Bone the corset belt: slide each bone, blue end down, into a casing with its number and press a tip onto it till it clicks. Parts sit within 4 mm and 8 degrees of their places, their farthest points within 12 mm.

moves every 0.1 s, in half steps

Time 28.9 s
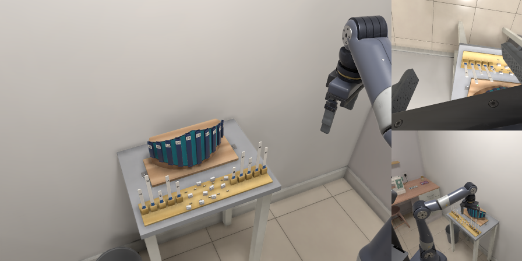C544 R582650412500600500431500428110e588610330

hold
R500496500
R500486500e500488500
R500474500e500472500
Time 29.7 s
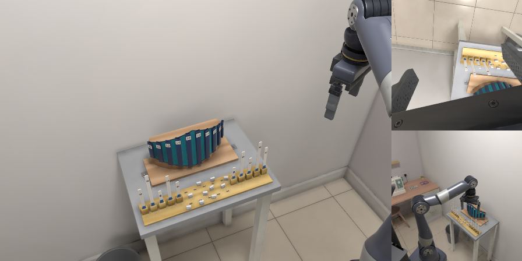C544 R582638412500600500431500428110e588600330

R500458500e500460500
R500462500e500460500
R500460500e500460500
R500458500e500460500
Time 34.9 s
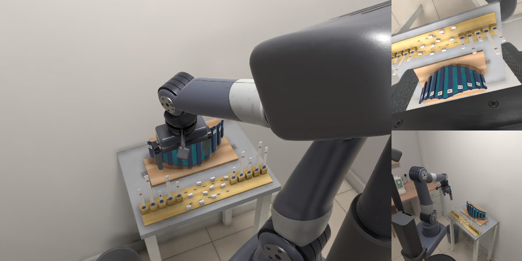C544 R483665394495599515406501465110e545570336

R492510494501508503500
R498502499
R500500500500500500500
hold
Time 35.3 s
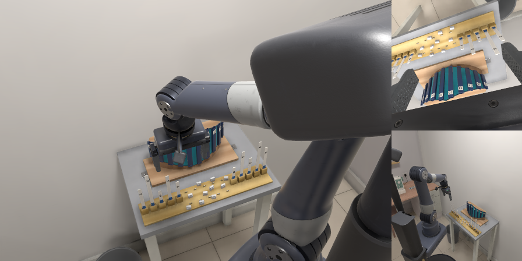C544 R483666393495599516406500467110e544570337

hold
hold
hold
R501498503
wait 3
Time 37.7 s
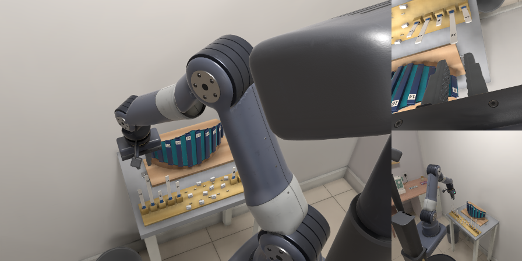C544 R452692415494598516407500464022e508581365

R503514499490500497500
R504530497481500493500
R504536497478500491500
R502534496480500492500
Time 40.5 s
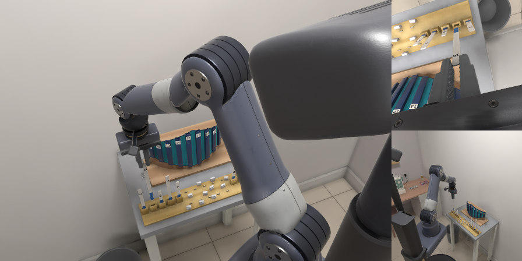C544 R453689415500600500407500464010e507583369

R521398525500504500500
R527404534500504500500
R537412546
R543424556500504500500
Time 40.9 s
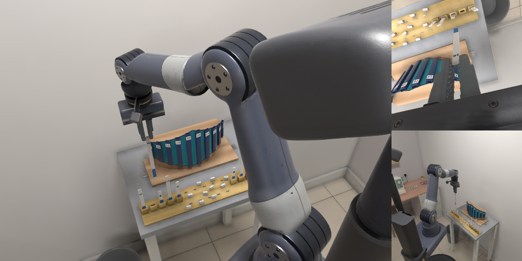C544 R459668422500600500406500467010e515579366

R549434566
R555444572503504499500
R558458575503504499500
R561468582502504501500
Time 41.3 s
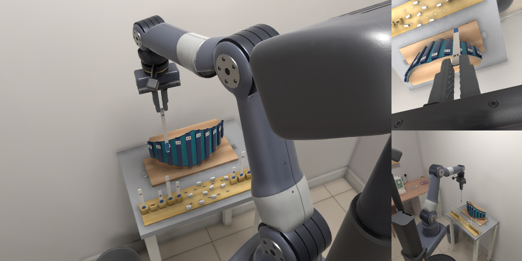C544 R470656437500600501405500469010e519579370

R561482582
R558492575502504501500
R546500558503504499500
R530508538501504498500
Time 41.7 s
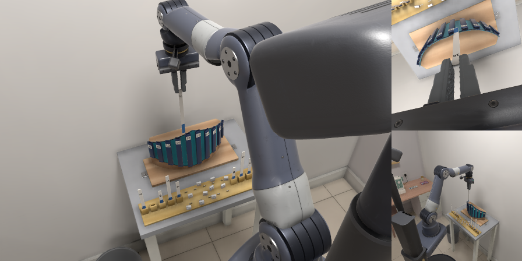C544 R482654454499600502404499472010e521582379

R514508516
R506504505
R504500502502500501500
hold
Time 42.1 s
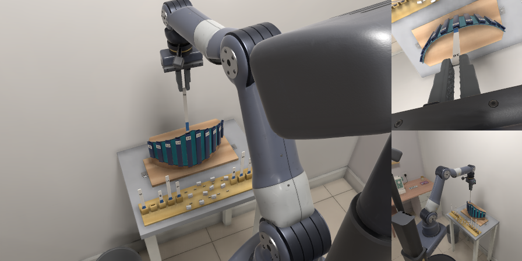C544 R483655456499600502404500473010e521583380

R501498498
hold
hold
R500498496
hold
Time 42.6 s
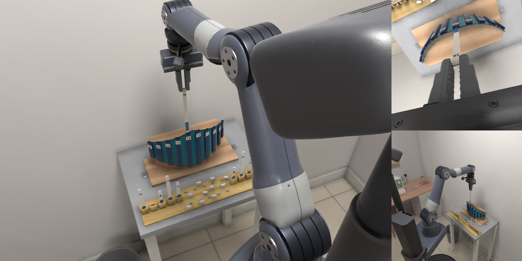C544 R483655456499600502404500473010e522582380

hold
hold
R502504501
R504510502
R504514502
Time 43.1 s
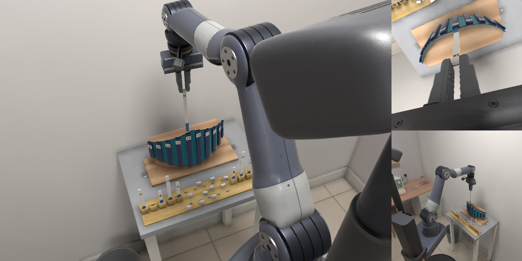C544 R483657456499600502404500473010e521583380

R503516499
R501518498
R501522498
R501534498
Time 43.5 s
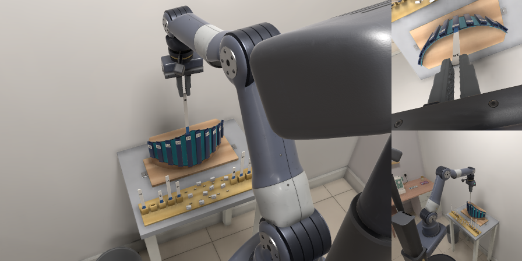C544 R483661456499600502404500473010e521583381

R503548499
R503556499
R503560499
R501560498
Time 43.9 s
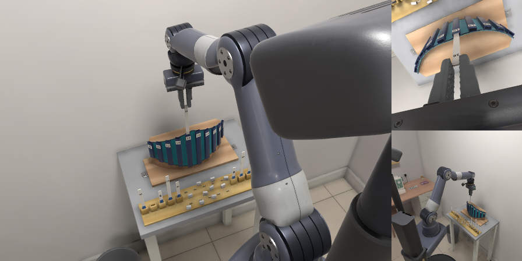C544 R483673456499600502404500473010e520585384

R501558498
R501558498
R500558500
R501562498
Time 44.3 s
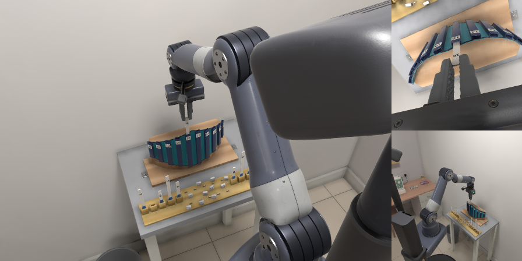C544 R483686456499600502404500473010e518588387

R501558498
R503556499
R502550501
R501538498
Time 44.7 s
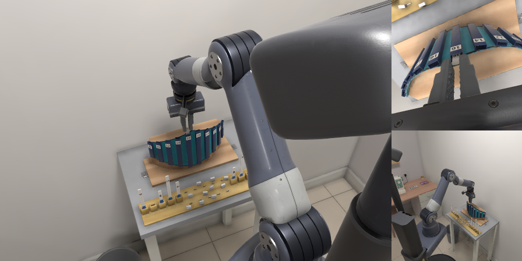C544 R483696456499600502404500473010e516592391

R501522498
R501510498
hold
hold
hold
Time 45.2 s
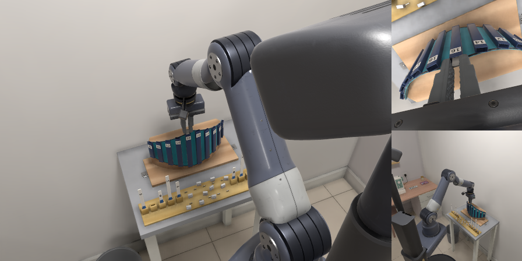C544 R483698456499600503404500473010e516592392

R503502499498500499511
R503498499
hold
hold
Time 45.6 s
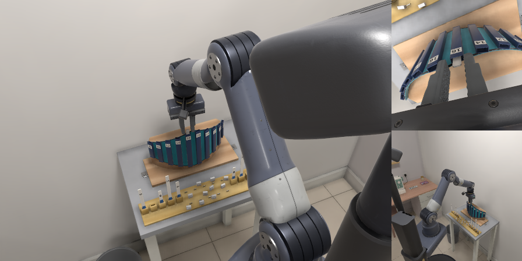C544 R483698456500600502404500473021e516592392

hold
R501494498
R501486498
R498472495
R493450478
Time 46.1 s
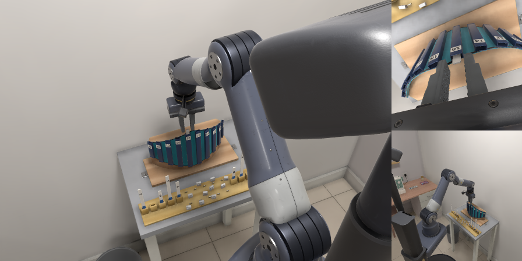C544 R483695456499600502404500473021e516591391

R484436458500498500500
R473456432500496500500
R463490411498494499500
R461520405498494499500
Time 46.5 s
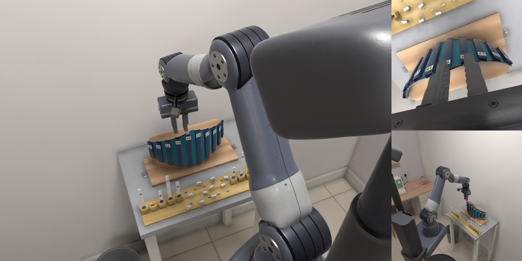C544 R479687445500600502404500471021e516584380

R464536409497494501500
R467550415497494501500
R469558421
R476560438498496499500
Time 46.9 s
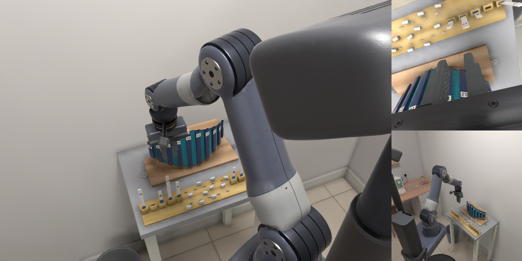C544 R470698424500600501406500467021e512583375

R483558455498494499500
R492548476
R499534493499498502500
R503524499
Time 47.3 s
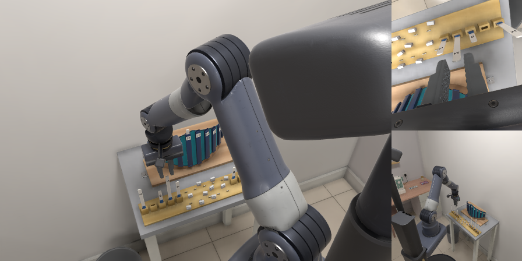C544 R467708418500600500407500464021e506586377

R502520501
hold
R500504500
hold
R503498499
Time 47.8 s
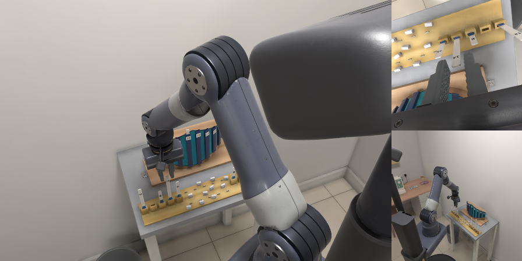C544 R467711418500600500407500464021e505588378

R503498499500500500479
hold
hold
hold
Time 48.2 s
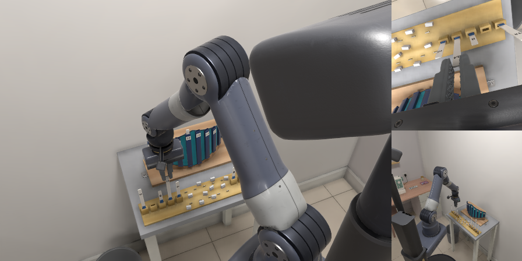C544 R467711418500600500407500464011e505588378

R502496501
R502480501
R501458498
R503438499
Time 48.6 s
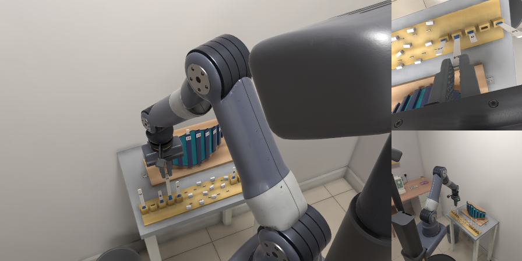C544 R467707418500600500407500464010e507586376

R504422505500502500500
R509414525500508500500
R513410548498514499500
R515410566498516499500
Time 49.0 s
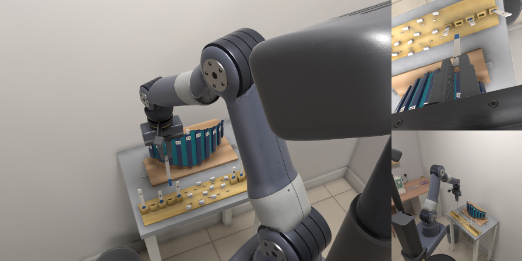C544 R469689423500600499405500469010e514581371

R515420575498514499500
R517428581498514499500
R518430586498516499500
R517438583500516500500
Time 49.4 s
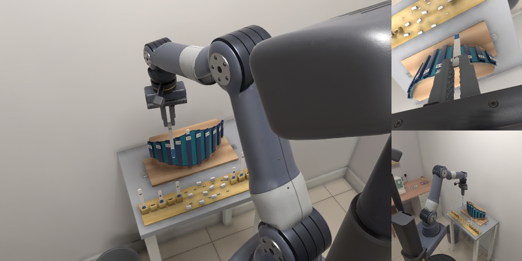C544 R472672441500600498402500480010e516582377

R516448578500516500500
R512466558500516500500
R507486538500514500500
R505496516501508498500
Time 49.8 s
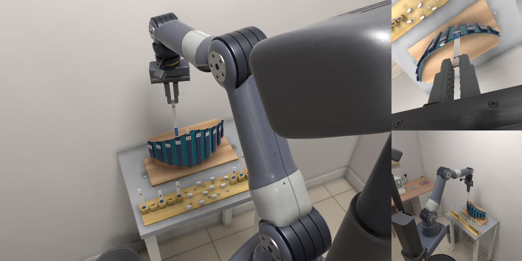C544 R474664454500600497400500492010e516587384

R503498504
R501498498500500500500
hold
R501500498
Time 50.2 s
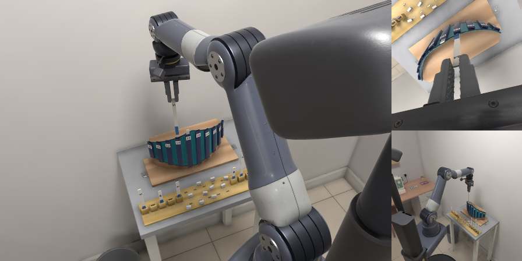C544 R474664454500600497400500493010e516587385

R502506496
R502510496501500503500
R501514498
R503516499
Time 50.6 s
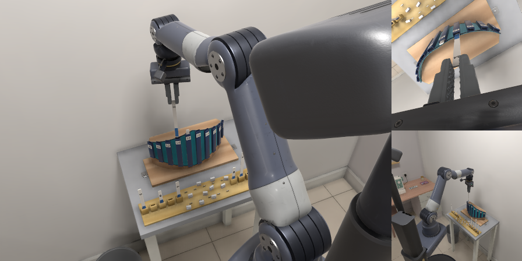C544 R474666454499600498400499493010e516587385

R501520498
R501524498
R501536498
R501548498
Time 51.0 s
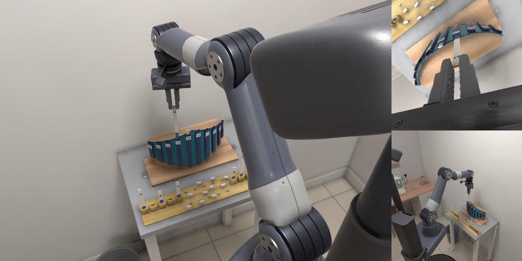C544 R474672454499600498400499493010e515588386

R501554498
R501558498
R501560498
R501560498
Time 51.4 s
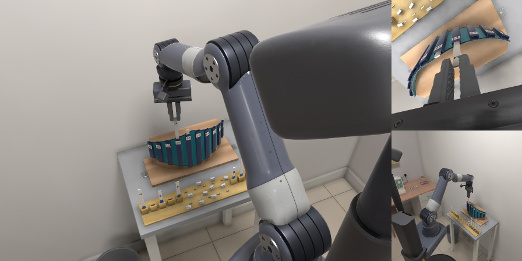C544 R474683454499600497400499493010e513591389

R501560498
R501558498
R503556499
R503550499
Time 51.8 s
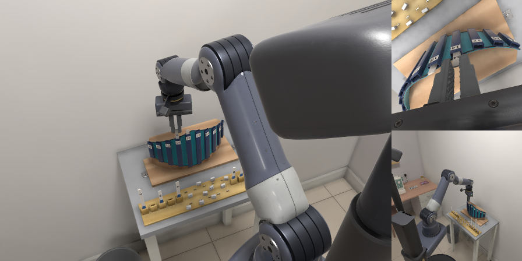C544 R474697454499600497400499493010e511595393

R501536498
R501522498
R501512498
hold
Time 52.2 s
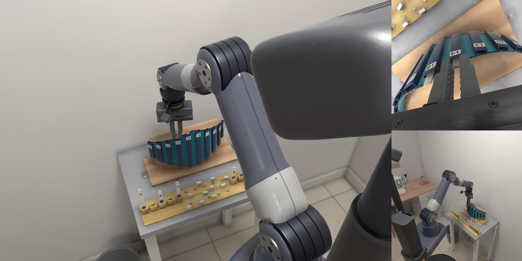C544 R474702454499600498400499493011e510597395

hold
hold
R501500498498500499511
R501496498
R501494498500500500500
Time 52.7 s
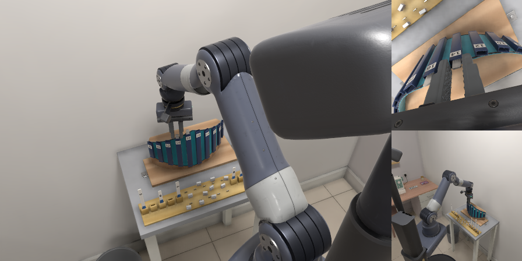C544 R474702454500600497400500493021e510597395

R503494499
hold
hold
R501486498
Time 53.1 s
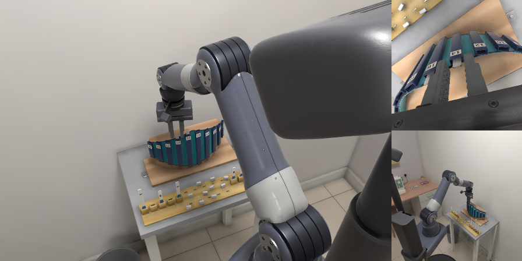C544 R474702454500600497400499493021e510597395

R498472495
R490450481500496500500
R477438461500494500500
R463454438502490501500
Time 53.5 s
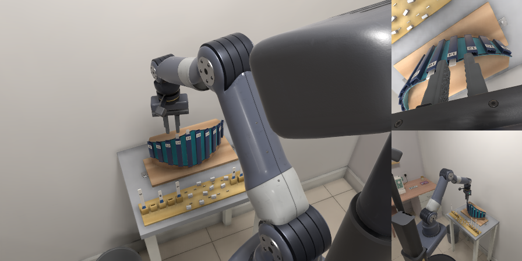C544 R471691448500600498401499490021e511592389

R450482420502488501500
R446508413500486500500
R448524414500486500500
R450536418500486500500
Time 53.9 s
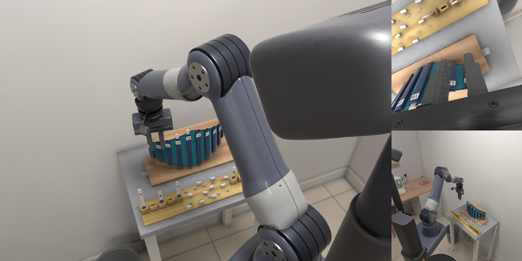C544 R459694430500600498402500479021e507588380

R450542418502486501500
R450550422502486501500
R455554427500486500500
R465558441500488500500
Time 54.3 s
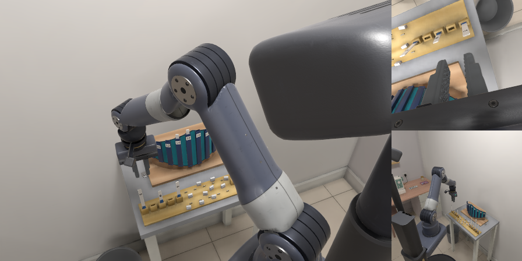C544 R449705414500600499405500469021e499589375

R475554458501488503500
R487542477499490502500
R497532492500494500500
R503524499
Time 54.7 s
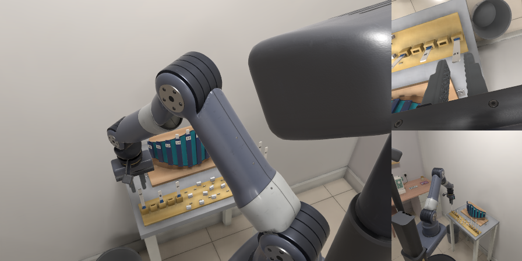C544 R446714409500600500407500464021e493594375

R502520501
hold
R502502501
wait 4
R504498502
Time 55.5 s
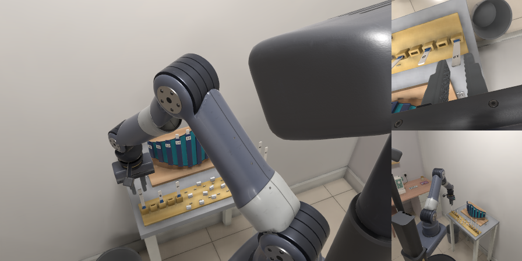C544 R446717410500600500407500464021e492595376

hold
hold
hold
R503500499500500500479
hold
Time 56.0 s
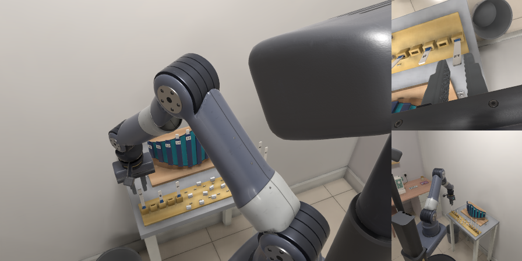C544 R446717410500600500407500464017e492595376

hold
hold
hold
hold
R501488498
